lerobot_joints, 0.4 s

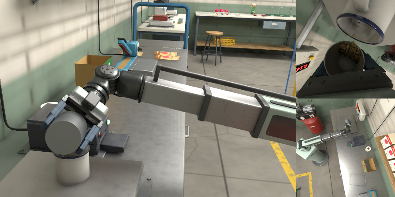R joints 43 100 127 144 68 -80 -115, 777 -409 208, 80 51 -33, -59 53 -61, 82. Camera 1000 164 528, -58 -73 -36, -79 61 3
{"j1.pos": 43.2, "j2.pos": 100.5, "j3.pos": 127.5, "j4.pos": 144.0, "j5.pos": 68.2, "j6.pos": -80.3, "j7.pos": -115.2, "grip.pos": 88}

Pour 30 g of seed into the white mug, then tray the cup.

{"j1.pos": 42.7, "j2.pos": 100.5, "j3.pos": 127.0, "j4.pos": 143.5, "j5.pos": 68.1, "j6.pos": -79.8, "j7.pos": -114.9, "grip.pos": 77}
